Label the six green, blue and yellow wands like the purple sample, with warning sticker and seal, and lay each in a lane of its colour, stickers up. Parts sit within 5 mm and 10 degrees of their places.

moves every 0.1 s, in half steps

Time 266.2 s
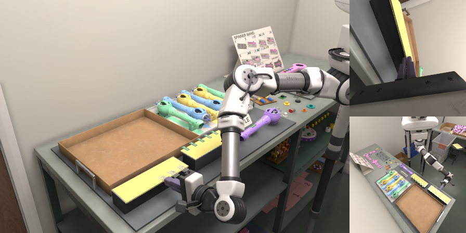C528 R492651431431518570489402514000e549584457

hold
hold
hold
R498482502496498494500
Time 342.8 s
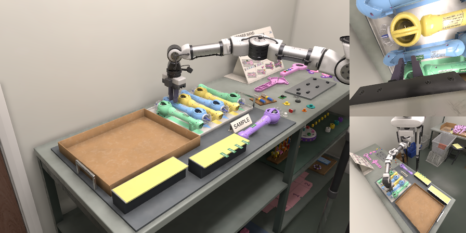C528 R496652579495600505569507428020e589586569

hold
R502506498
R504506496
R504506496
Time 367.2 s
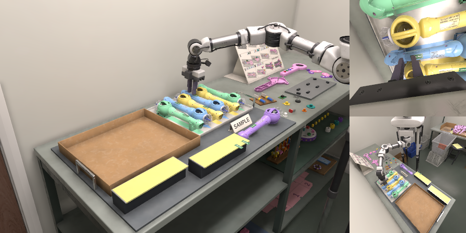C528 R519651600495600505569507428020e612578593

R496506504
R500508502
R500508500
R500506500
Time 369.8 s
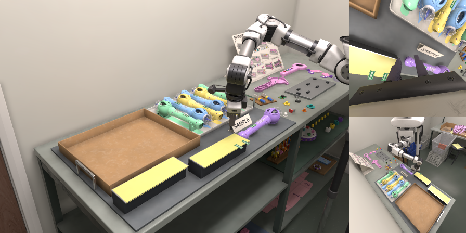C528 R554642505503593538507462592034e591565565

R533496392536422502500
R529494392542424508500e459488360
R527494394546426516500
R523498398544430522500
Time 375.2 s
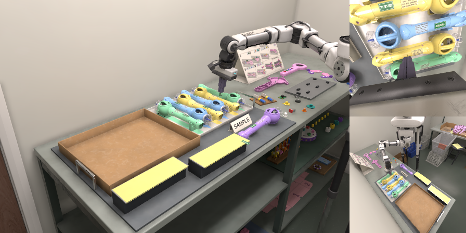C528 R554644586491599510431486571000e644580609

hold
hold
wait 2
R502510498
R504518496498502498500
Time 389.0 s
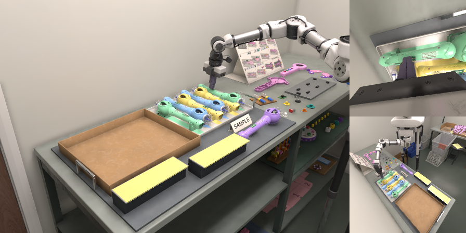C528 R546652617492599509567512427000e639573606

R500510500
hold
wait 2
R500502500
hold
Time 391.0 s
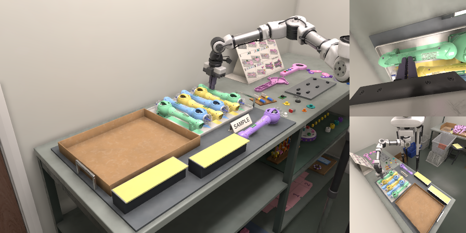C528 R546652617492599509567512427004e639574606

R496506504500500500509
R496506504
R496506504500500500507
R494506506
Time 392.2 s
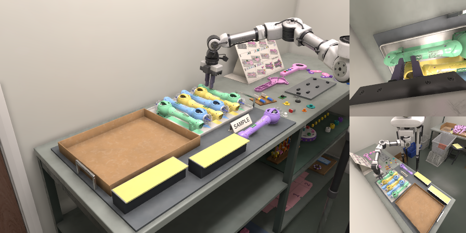C528 R543651621495600506568508427020e634576605

R498506502
R500508500
R500508500
R500506500
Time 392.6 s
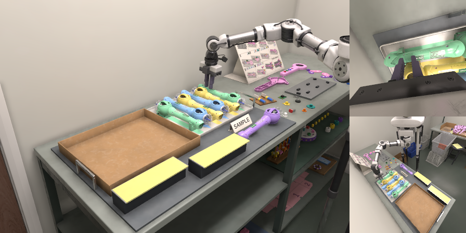C528 R543652621495600506568507427020e633577605

hold
hold
R500478500
R500454494500496498540
R500448460498476498540
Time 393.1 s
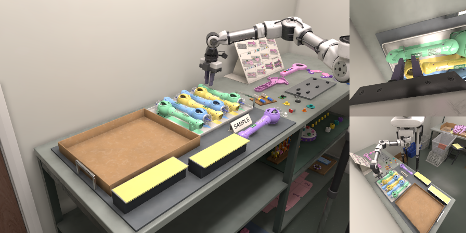C528 R543646620496600505570507429020e634574605

R499460422498454498540
R497478396498436498540
R497492384498428496540
R499500378498426496533
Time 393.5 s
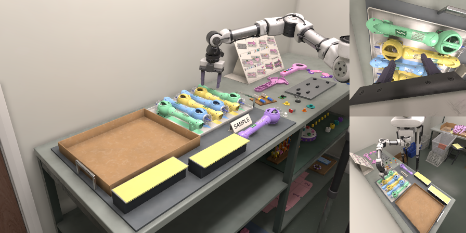C528 R542642597496600502595504469075e634570604

R499500378498426496500
R499500378498424498500
R499500378498424498500
R497500378498426498500
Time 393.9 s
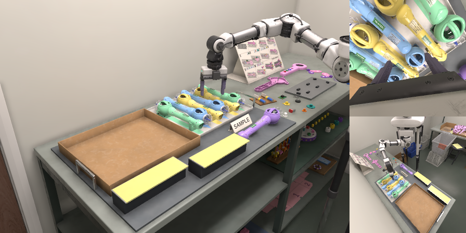C528 R542642571497600500597503524087e628570601

R497500380500426498500
R499500380500426498500
R499500378500426498500
R499500380500426498500
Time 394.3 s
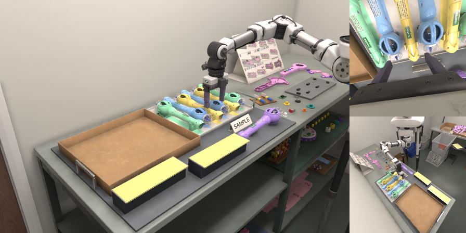C528 R541642545499600500570501572087e618571595

R497498380498426500500
R497498380498426500500e438520454
R499500380500426500500
R499502380500426500500
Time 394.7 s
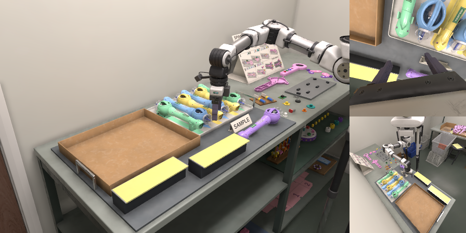C528 R540642519500600500522501598087e604574586

R497500380500426500500
R497498380500426500500
R497500378500424500500
R497500380500426500500
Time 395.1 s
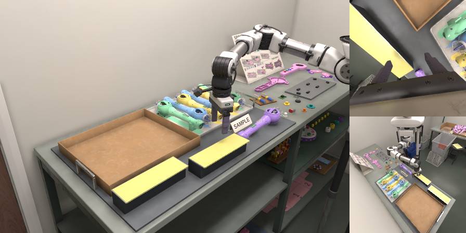C528 R540642493500600500466500594087e591576570

R497502386500430500500
R499508408498442500500
R499514434498458500500
R500512466500478500500
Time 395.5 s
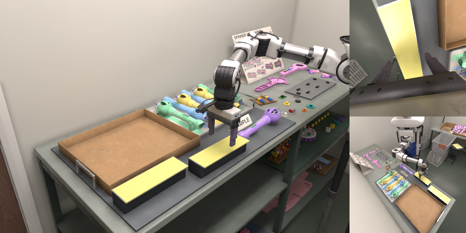C528 R539644475500600500434500575087e583579555

R498506490
hold
R500500502
hold
hold
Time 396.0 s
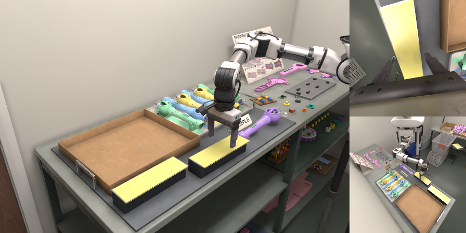C528 R539644475500600500433500574087e582579554

R500500500
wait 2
R500524500
R498544502500502500500
R498548502
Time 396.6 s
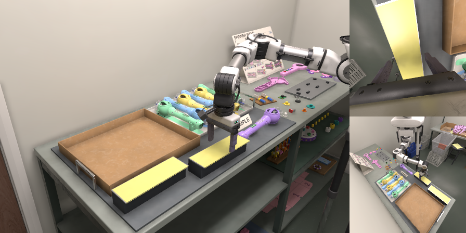C528 R539650475500600500434500575087e582582554

R500538502
R500520500
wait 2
R500500500500500500475
hold
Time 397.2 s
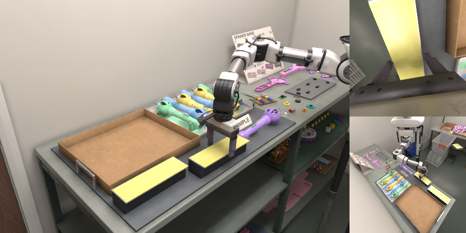C528 R539654475500600500434500575087e581584554

hold
hold
hold
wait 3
R502474500
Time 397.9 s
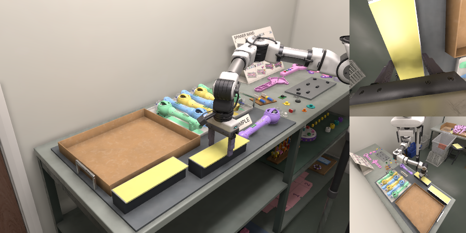C528 R539654475500600500434500575075e581584554

R500444500
R498412500
R498390500500496502500
R498406502500474502500
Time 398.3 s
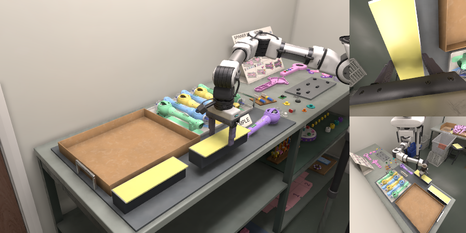C528 R539640475501600500433500574075e583577554

R496434504498450502500
R494466508498434500500
R494480510500428500500
R494490510500426500500
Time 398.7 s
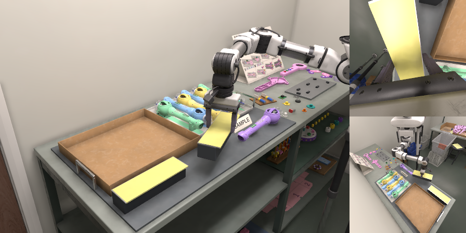C528 R538633477501600500407501536075e583576555

R496490508500426500500
R494490508498426500500
R494488508498426500500
R494490510500426502500
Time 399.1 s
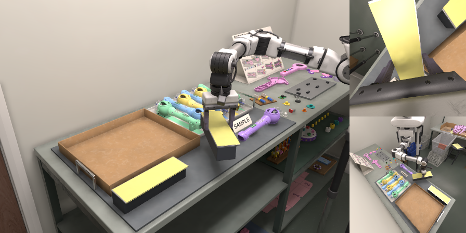C528 R536633479501600500402501480075e583578556

R496490510500426502500
R496490510500426500500
R496488510498426500500
R494488510498426500500
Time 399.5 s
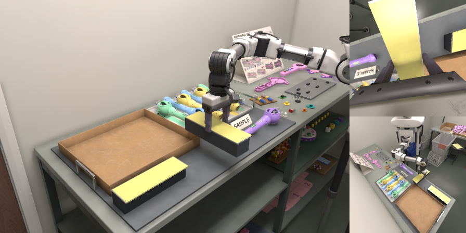C528 R535633481500600500428500430075e583580557

R494490510500426500500
R494490508500426500500
R496490508500426500500
R496488510498426500500
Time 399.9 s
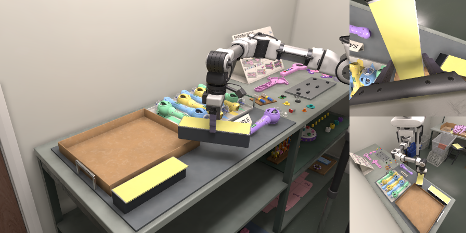C528 R533633483500600501477501403075e583582557

R496488510498426500500
R496488508498426500500
R496490508500426500500
R494492510500426500500
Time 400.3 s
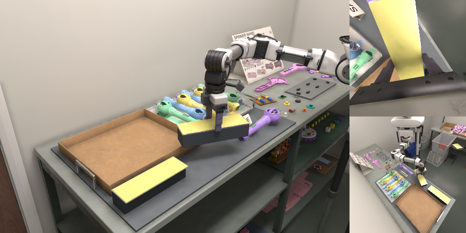C528 R532633485500600500534500406075e584583558

R494498510498430500500
R498528506498450500500
R500562502500474500500
R502576502500490498500
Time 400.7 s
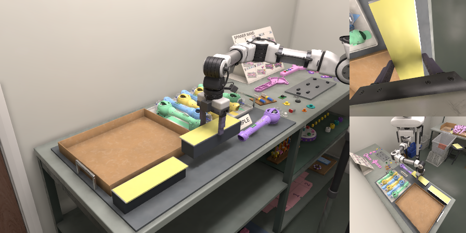C528 R531639486500600500566500425075e584588560

R502566500
R504542500
R504522500
R502502500
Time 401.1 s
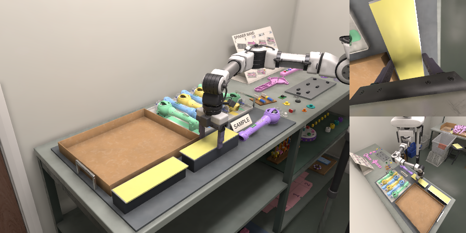C528 R531654486500600500568500426075e584594560

hold
hold
R502496500
R502498500
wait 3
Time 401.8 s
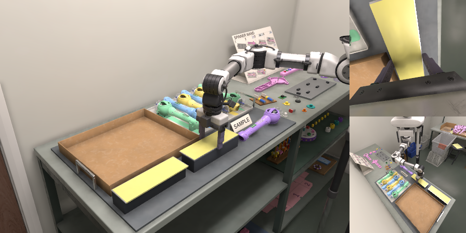C528 R531654486500600500568500426075e584594560

R500490500500502500500
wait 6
R502490500500502500500
R502490500500502500512
R502498500500500500500
hold
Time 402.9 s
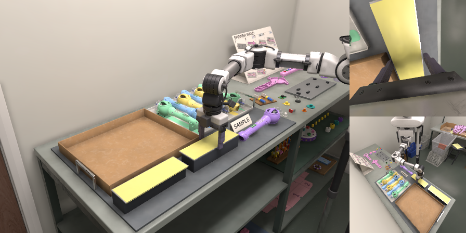C528 R531654486500600500567500426087e584594560

hold
hold
hold
hold
hold
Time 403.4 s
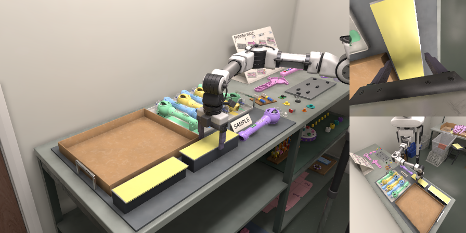C528 R531654486500600500567500426087e584594560

hold
R500478500500496500483
R500448500
R498412500
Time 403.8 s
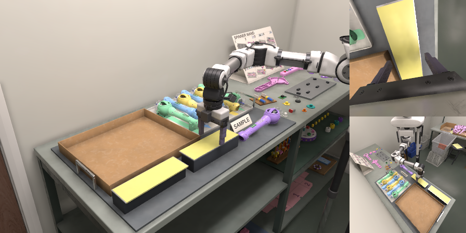C528 R531646486500600500569500427085e584592560

R498388500
R500378500
R500380500
R500400500
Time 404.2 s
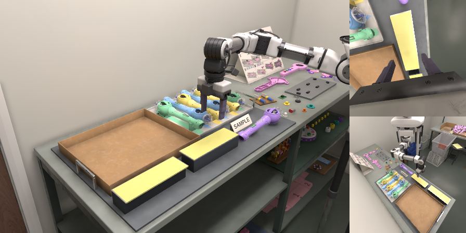C528 R531621486500600500569500427070e584579558

R500428500
R498462500
R498486500
R500496500
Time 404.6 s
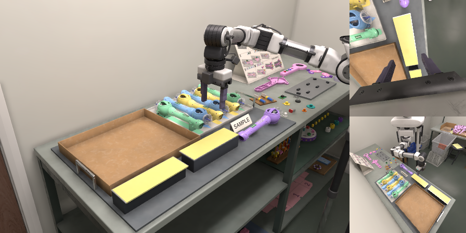C528 R531614486500600500569500427070e585574557

hold
R500500500
hold
hold
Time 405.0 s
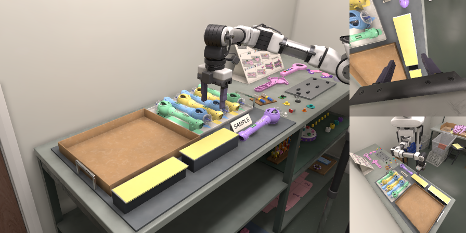C528 R531614486500600500569500427070e585574557

hold
hold
hold
hold
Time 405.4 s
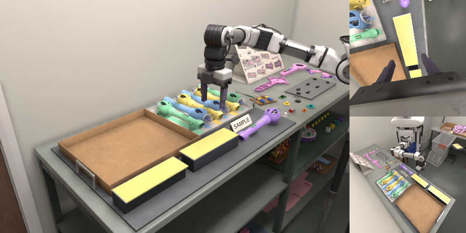C528 R531614486500600500569500427070e585574557

done
